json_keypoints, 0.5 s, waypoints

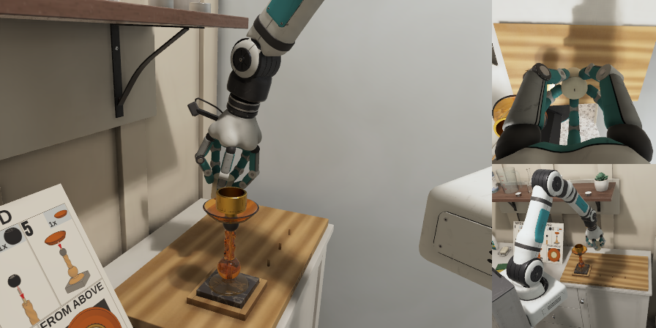R 631 128 216, 27 6 -96, -38 -91 -17, 39, tips 0 -25 147, 25 -8 147, 16 23 146, -17 24 147, -26 -8 146. Camera -20 587 502, 75 -59 -30, -61 -79 4
{"arm": {"points": [598.3, 120.0, 330.9, 642.0, 154.6, 220.6, 619.7, 100.7, 210.8], "thumb": [0.0, -25.4, 146.5], "index": [25.1, -7.6, 146.7], "middle": [16.4, 23.0, 146.1], "ring": [-16.9, 23.7, 146.6], "little": [-26.1, -7.8, 146.3]}}

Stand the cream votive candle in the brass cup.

{"arm": {"points": [528.5, 143.3, 406.3, 562.1, 171.9, 292.5, 548.0, 130.1, 286.6], "thumb": [0.0, -14.5, 141.5], "index": [9.4, -3.3, 139.3], "middle": [8.0, 11.5, 139.7], "ring": [-7.9, 10.3, 139.7], "little": [-11.4, -3.8, 139.1]}}
